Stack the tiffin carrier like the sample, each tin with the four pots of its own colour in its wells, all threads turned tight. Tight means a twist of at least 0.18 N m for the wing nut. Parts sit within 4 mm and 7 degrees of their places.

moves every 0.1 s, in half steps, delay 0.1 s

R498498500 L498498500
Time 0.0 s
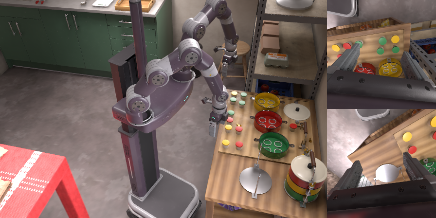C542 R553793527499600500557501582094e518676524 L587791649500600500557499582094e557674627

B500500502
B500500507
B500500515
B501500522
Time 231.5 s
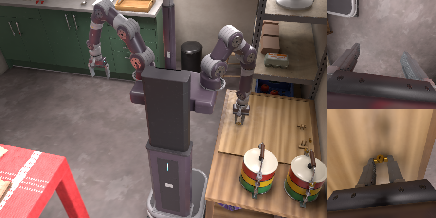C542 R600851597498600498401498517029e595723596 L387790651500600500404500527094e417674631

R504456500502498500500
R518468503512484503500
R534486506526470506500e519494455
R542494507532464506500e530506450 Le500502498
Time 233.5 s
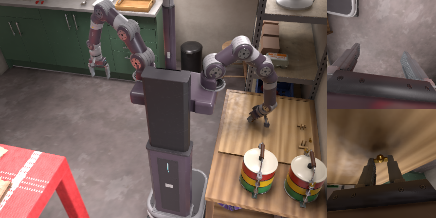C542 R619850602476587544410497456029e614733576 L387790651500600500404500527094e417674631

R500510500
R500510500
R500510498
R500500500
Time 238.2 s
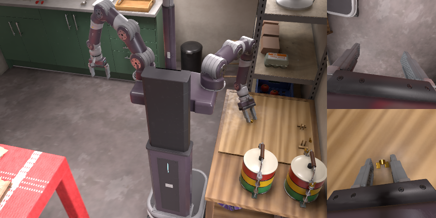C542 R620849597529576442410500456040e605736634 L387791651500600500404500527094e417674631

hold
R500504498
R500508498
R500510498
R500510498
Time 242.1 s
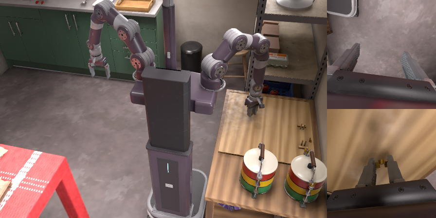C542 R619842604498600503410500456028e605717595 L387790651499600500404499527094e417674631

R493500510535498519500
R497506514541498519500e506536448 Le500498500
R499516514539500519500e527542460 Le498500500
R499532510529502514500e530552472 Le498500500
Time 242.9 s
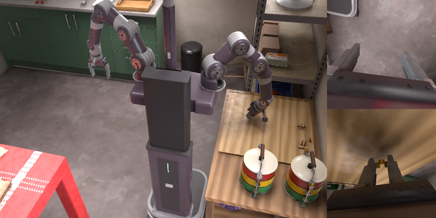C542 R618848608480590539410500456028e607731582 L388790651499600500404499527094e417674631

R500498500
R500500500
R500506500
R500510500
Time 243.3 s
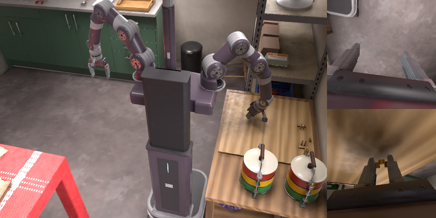C542 R618848608481590539410500456028e607732582 L387790651500600500404500527094e417674631

R500510500
R500510498
R500512498
R500512500
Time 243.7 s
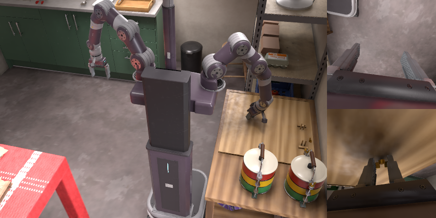C542 R618851608480590539410499456028e607734582 L387790651500600500404500527094e417674631

R500498500
hold
hold
hold
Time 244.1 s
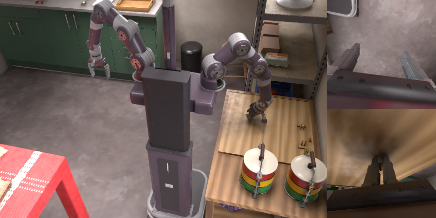C542 R618851608481590539410500456013e607733582 L387790651500600500404500527094e417674631

hold
hold
R502498500500500500527
R502500500
hold
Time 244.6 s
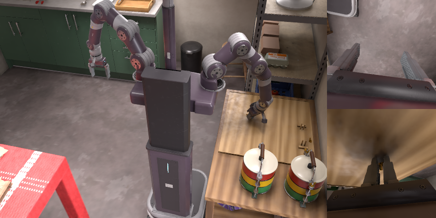C542 R618851608480590539410499456040e607733582 L387790651500600500404500527094e417674631

hold
R500496498
R502490494
R503482492
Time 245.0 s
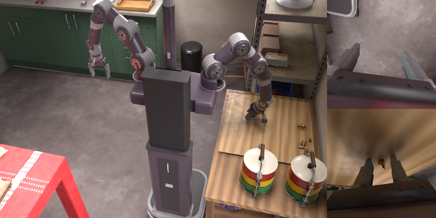C542 R618850607481590539410500456040e607733582 L387790651500600500404500527094e417674631

R505476490
R507472486
R505470486
R503466490498498498500
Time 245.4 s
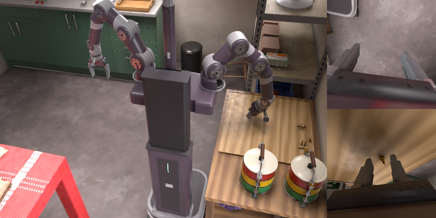C542 R619844605481590539410500456040e607727580 L387790651500600500404499527094e417674631

R500454498492494493500
R495458510481484487486
R489486517462472477500
R486512523454466471500
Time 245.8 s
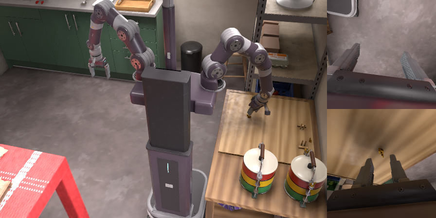C542 R618838606487597522416501446026e604716588 L387790651500600500404499527094e417674631

R492528523462470473500e521494602 Le502500500
R497534516473478480500
R500522506487488489500
hold
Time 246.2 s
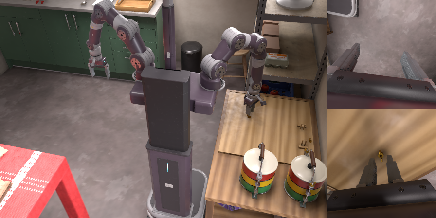C542 R617843609500600499427499432026e610717606 L388791651500600500404500527094e417674631

hold
hold
hold
R500502500
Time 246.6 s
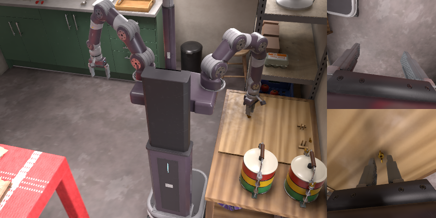C542 R617843609500600500427500432026e610717606 L387790651500600500404500527094e417674631

R500520500500500502500
R500536500500498502500
R502540500
R502536500502498500500
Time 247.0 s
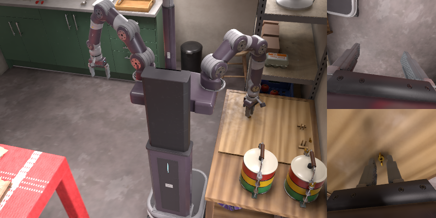C542 R617850609499600499427499431026e611723606 L387790651500600500404500527094e417674631

R500526500
R500514498500500500500
hold
hold
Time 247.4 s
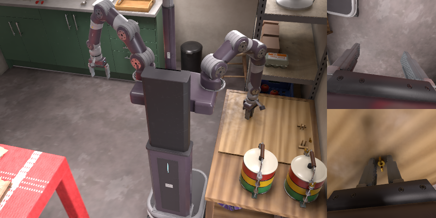C542 R617853609499600500428499431026e611726606 L387791651500600500404500527094e417674631

hold
R500502500
R500500500500500500474
hold
hold
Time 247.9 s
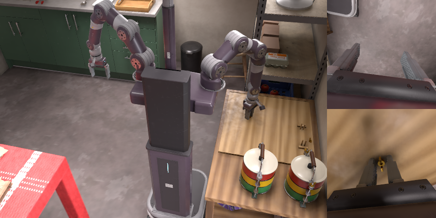C542 R617853609499600500428499431022e610726606 L387790651500600500404500527094e417674631

hold
hold
hold
hold
hold
R500500498
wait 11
R499470492500502502500
R498438478500504500500
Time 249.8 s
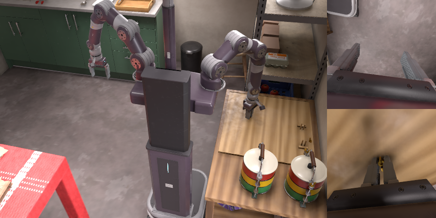C542 R617851609499600500427499431014e610724605 L387790651500600500404500527094e417674631

R496430442500512500500
R491436403500522500500
R487440383498526500500
R485440377498526500500
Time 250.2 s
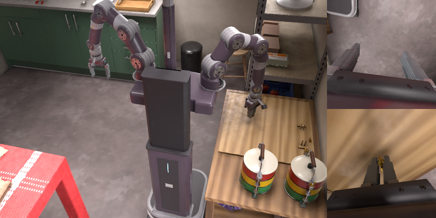C542 R616836592499600501419500442014e607710589 L387790651500600500404500527094e417674631

R485440377498526502500
R485442381496526502500e495442405 Le502500500
R485444383496526500500e495442407 Le504500500
R485442379496528502500e495442403 Le504500500
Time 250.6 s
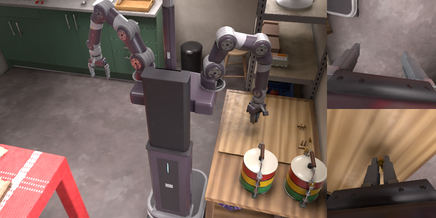C542 R613825570500600501410500456014e604700573 L387790651500600500404500527094e417674631

R487442379496528502500
R487444383498526502500
R487452399498522502500
R490460415498518502500
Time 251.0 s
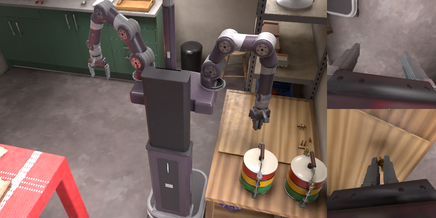C542 R610811543500600501403500476014e602685547 L387790651500600500404500527094e418674631

R493466427498516502500
R494474445498512502500
R495482462498508500500
R496486470498508500500
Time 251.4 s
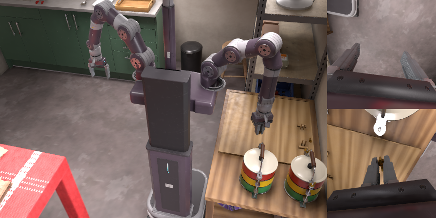C542 R608806531500600500401500485014e602680538 L387790651500600500404500527094e418674631

R496486476498508500500
R499490486500504502500e488496495 Le498498502
R502496494e490500505
Re489504509
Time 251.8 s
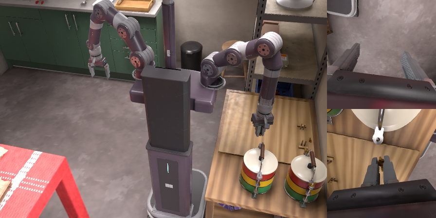C542 R608804527500600499401500489014e600677534 L387791650500600500404500527094e417674631

Re489502507
Re492502505 Le498498502
hold
hold
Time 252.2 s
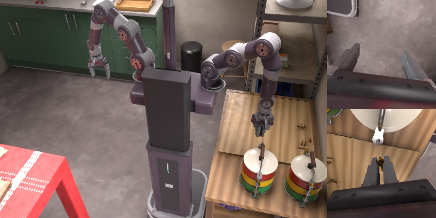C542 R608804526500600499401500489014e599678535 L387790651500600500404499527094e417674631

hold
hold
hold
hold
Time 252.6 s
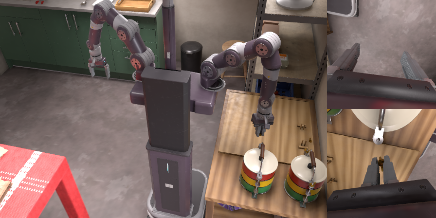C542 R608804527500600499401500489014e599678535 L387790651500600500404500527094e417674631

hold
R500498502
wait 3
R506502472
R510506447500502500500
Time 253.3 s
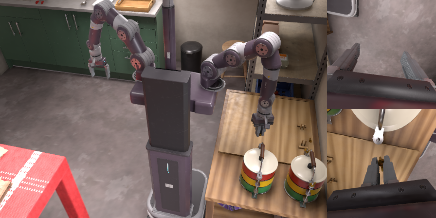C542 R608804524500600499401500489014e599678534 L387790651500600500404500527094e417674631

R508514450
R505520464
R503516482
hold
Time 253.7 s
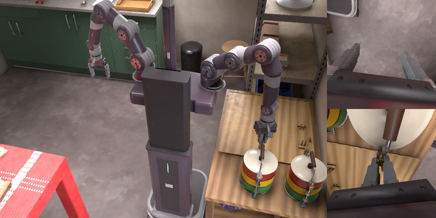C542 R609807516500600500401500489014e598682529 L387790650500600500404500527094e417674631

hold
hold
hold
hold
R502502502
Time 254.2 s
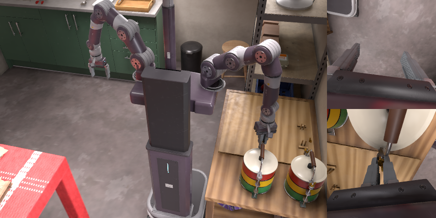C542 R609808516500600499401500489014e598682528 L387790651500600500404500527094e417674631

R502504502
R502504502
R500502502
hold
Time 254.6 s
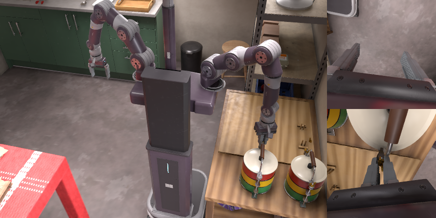C542 R609808516500600499401500489014e599683528 L387790651500600500404500527094e417674631

R500502502
R500502502
R500500500
R500500500
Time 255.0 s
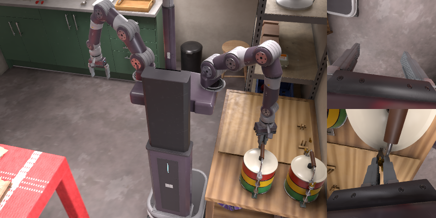C542 R609809516500600499401500489014e599683528 L387790651500600500404500527094e417674631

R502500500
R502502502
R502506502
R500510502
